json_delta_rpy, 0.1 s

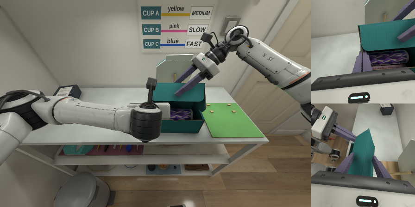R 535 -131 227, 1 67 -74, 100 -7 -6, 70. L 497 -9 173, 82 -5 -58, -5 -100 1, 2. Base. Head -4 43. Camera 153 -6 498, 73 -6 -68, -8 -100 0

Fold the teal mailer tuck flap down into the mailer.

{"right": {"grip": 0.41}, "left": {"grip": 0.04}}
